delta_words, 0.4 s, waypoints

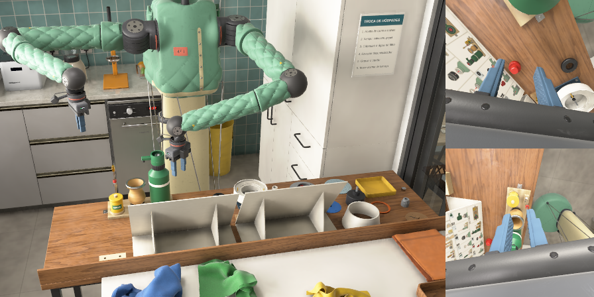R -566 848 1721, 0 100 0, -55 0 84, 22. L -180 1050 1723, -1 100 0, 60 0 80, 46. Base. Camera 2081, 0 48 88, 100 -1 0

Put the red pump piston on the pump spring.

R right 0 tipaway 0 L right 77 down 116 near 52 tipaway 0 B500500500
